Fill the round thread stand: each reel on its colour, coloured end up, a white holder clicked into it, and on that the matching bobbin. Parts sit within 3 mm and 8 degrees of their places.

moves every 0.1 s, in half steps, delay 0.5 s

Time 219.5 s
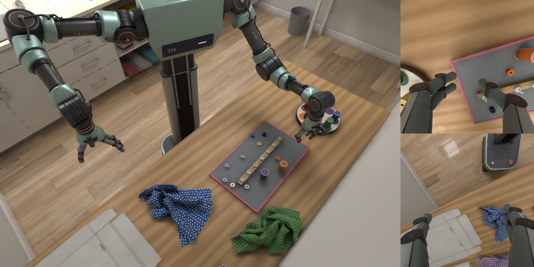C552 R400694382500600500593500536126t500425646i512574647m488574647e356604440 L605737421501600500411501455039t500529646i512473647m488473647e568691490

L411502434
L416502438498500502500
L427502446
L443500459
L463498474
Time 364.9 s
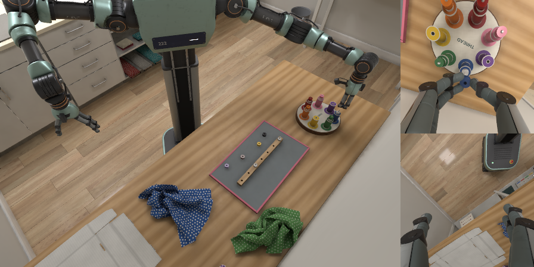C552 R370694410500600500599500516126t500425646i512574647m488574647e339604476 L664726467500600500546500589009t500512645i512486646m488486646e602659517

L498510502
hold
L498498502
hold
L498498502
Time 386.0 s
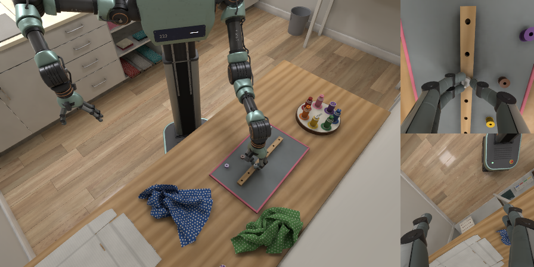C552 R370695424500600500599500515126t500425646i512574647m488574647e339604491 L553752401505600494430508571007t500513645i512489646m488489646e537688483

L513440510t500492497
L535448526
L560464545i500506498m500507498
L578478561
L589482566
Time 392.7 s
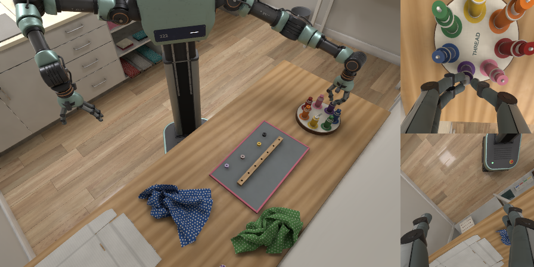C552 R370694424500600500599500515126t500425646i512574647m488574647e339604490 L662736483500600500430500571008t500514646i512488647m488489647e601662531

Li500506498m500507498
Lm500506498
L498506502t500497499i500503499m500503499
L496496502t500504501i500498500m500497500
L498486502t500511502i500491501m500490501
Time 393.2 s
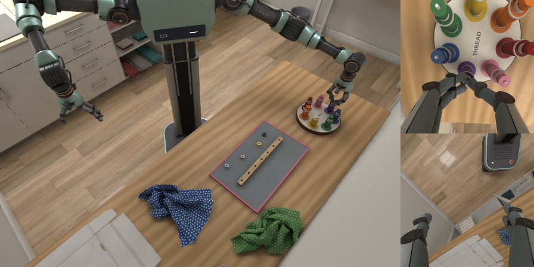C552 R370694424500600500599500515126t500425646i512574647m488574647e339603490 L662737482501600500430501571000t500509643i512491645m488492646e600663529

L498474502t500512502i500490501m500489501
L490458499498504500500i500492501
L477448493498508500500
L453464478500510500500t500502500i500497500m500497500
L429486464500510500500i500498500
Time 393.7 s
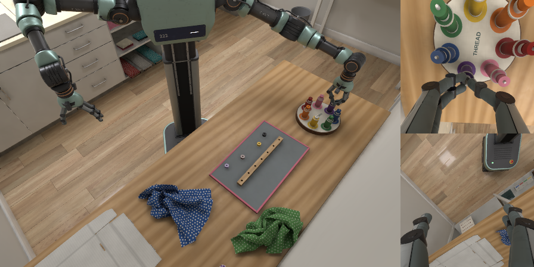C552 R370694424500600500599500515126t500425646i512574647m488574647e339603490 L662736482500600500430500571010t500514645i512487646m488487646e600663530

L410502453500512502500t500501500m500499500
L401504448500514502500
L399504446500514500500
L399502448500516500500
L397504446498516500500
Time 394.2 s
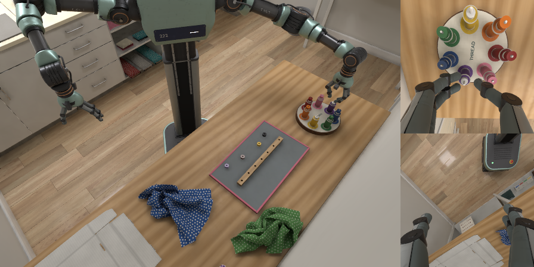C552 R370694425500600500599500515126t500425646i512574647m488574647e339604490 L654728478500600500434500575024t500521645i512480647m488480647e603658538

L399506448498518502500
L399510446500518502500
L401512446500518500500
L399516446500520500500
L399516446500520500500
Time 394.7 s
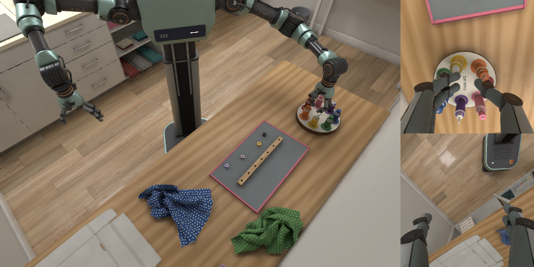C552 R370694424500600500599500515126t500425646i512574647m488574647e339604490 L628730463501600500445500583025t500521645i512480647m488479647e599666538

L399516446500520500500
L399516448500520500500
L401516448500520500500
L401516448498520500500
L401516448500518500500
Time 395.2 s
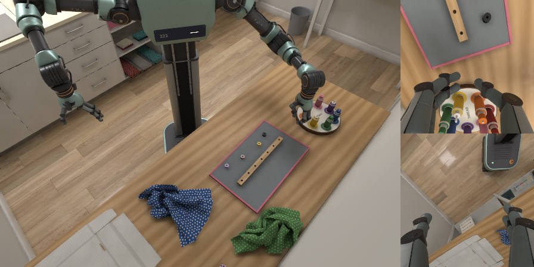C552 R370694424500600500599500515126t500425646i512574647m488574647e339604490 L599734447500600500462500592025t500521645i512480647m488479647e585684526

L399518446500518500500
L403516447500518500500
L401516448498518500500
L403516447498518500500
L401516448500516500500
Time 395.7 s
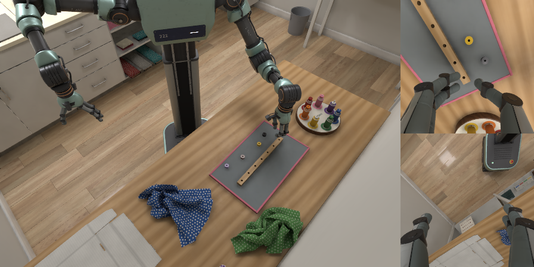C552 R370694424500600500599500515126t500425646i512574647m488574647e339604490 L573739433500600500478500598025t500521645i512480647m488479647e561697511

L403516447500514500500
L403516449500514500500
L405516449498514500500
L409514451498512500500
L425512461498510500500
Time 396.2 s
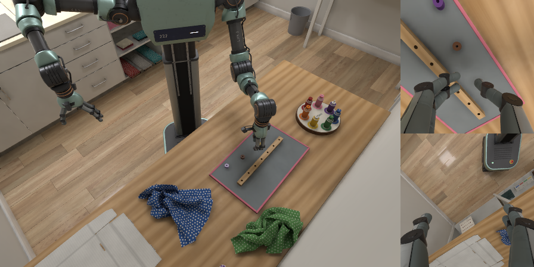C552 R370694424500600500599500515126t500425646i512574647m488574647e339604490 L550743420500600500492500600025t500521645i512480647m488479647e538698497

L440508469498508500500
L461504481
L476502489
L489500495
hold
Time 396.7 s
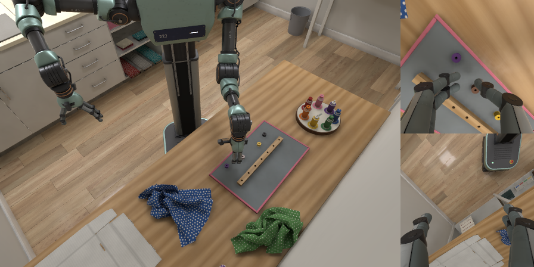C552 R370695424500600500599500515126t500425646i512574647m488574647e339604490 L526747406500600500504500600025t500521645i512480647m488479647e522691486

L500498502500502500500
hold
hold
L502498504
hold
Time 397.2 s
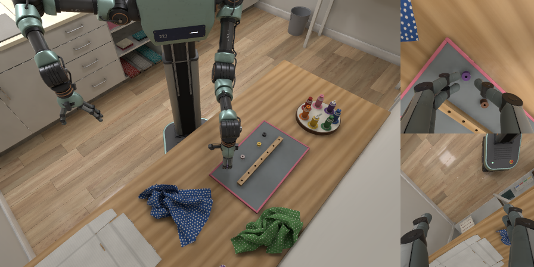C552 R370695424500600500599500515126t500425646i512574647m488574647e339604491 L520748403500600500505500600025t500521645i512480647m488479647e518688483

L502504504
L504514501
L504524501
L504528501
L502524502t500495500i500505500m500505500
L502514502
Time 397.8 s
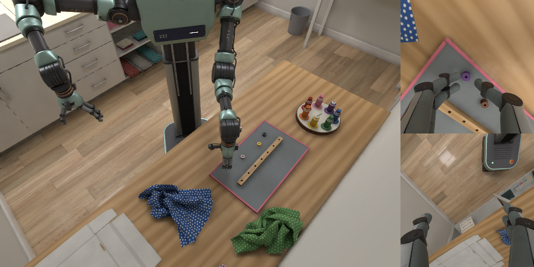C552 R370695424500600500599500515126t500425646i512574647m488574647e339604491 L520748403500600500506500600025t500521645i512480647m488479647e518688483

L502508504i500505500m500505500
L502502504t500495500i500505500m500506500
Lt500495500i500505500m500505500
Li500505500m500506500
Lt500499499i500502499m500502499
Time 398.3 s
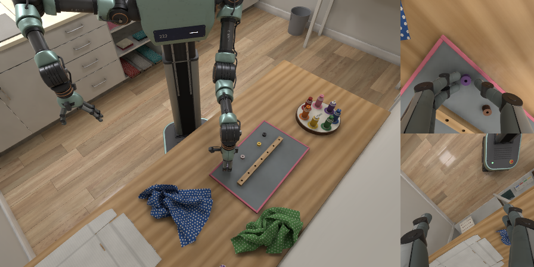C552 R370695424500600500599500515126t500425646i512574647m488574647e339604491 L521755403500600500506500600019t500518645i512482647m488482647e520687482

Lt500496498i500503498m500504498
L502492504t500492496i500505497m500505497
L502480504t500491496i500506497m500506497
L518470512i500506498
L539466525t500492497m500505498
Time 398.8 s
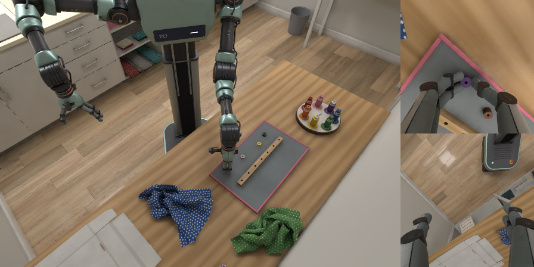C552 R370695424500600500599500515126t500425646i512574647m488574647e339604491 L521755403500600500506500600011t500515646i512486647m488487647e520687482

L569468540
L589474550500500502500
L602478556
L606480562
L604480560
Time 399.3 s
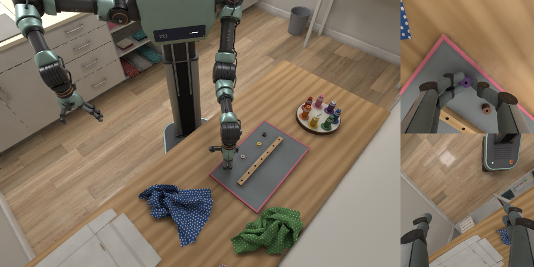C552 R370695424500600500599500515126t500425646i512574647m488574647e339604491 L523751404500600500506500600009t500514645i512487646m488488646e521690485

L604480560
L606478560
L606478560
L604478560
L604480560
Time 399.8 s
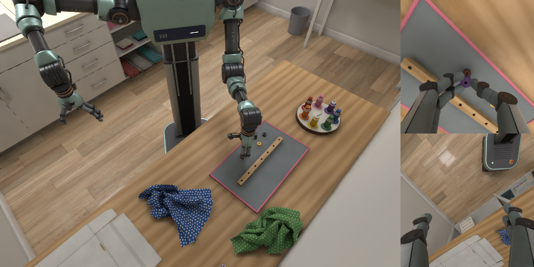C552 R370694424500600500599500515126t500425646i512574647m488574647e339604491 L549745419500600499506501600009t500513645i512487646m488488646e536698497

L606480560i500508498
L604480558
L604478560
L604478560
L604478560
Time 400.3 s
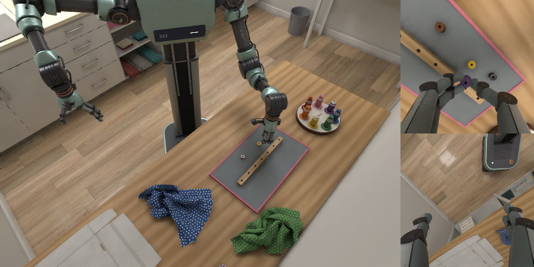C552 R370695424500600500599500515126t500425646i512574647m488574647e339604490 L572740432500600499506501600009t500513645i512486646m488488646e561697511

L604478560
L604480560
L602480558
L604480560
L602484560
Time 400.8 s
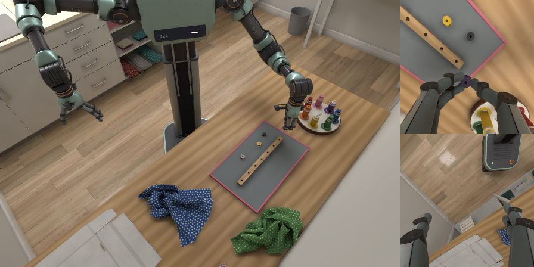C552 R370694424500600500599500515126t500425646i512574647m488574647e339604490 L602734449500600500506500600009t500514645i512487647m488488646e584684526

L602488560
L604488560
L602486558
L598488557
L589488554
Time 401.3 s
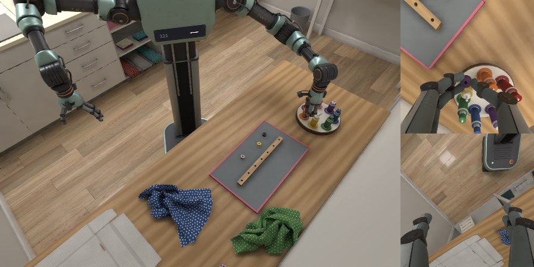C552 R370694424500600500599500515126t500425646i512574647m488574647e339604490 L626730462499600500506500600009t500514645i512487647m488488646e599665538

L574490545
L554492532
L535496522
L518498512i500508496m500504499
hold
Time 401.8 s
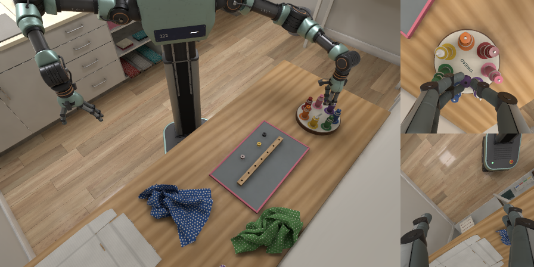C552 R370694424500600500599500515126t500425646i512574647m488574647e339604490 L654727478499600499506501600009t500514645i512487647m488488646e603656538

L500496504
hold
hold
L498508500
L500520500
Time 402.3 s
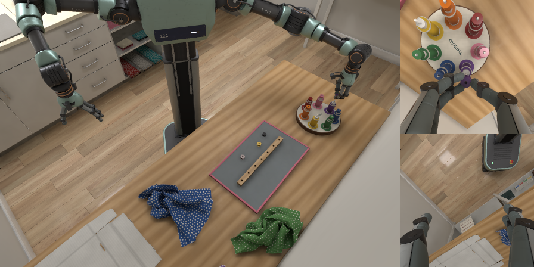C552 R370694424500600500599500515126t500425646i512574647m488574647e339604490 L663726483499600499506501600009t500514645i512487647m488488646e603657534

L498526500
L498524500
L498520502
L498516502
L498508502
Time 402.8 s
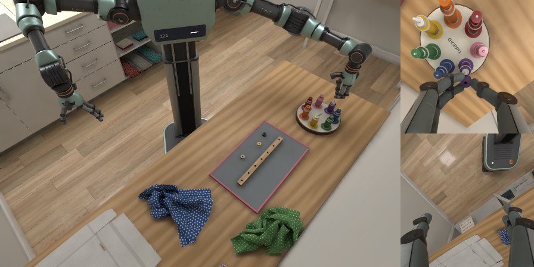C552 R370694424500600500599500515126t500425646i512574647m488574647e339604490 L663728483499600500506500600009t500513645i512487646m488488646e602658533

hold
Lt500496499i500506498m500503499
hold
hold
L498504502t500495498
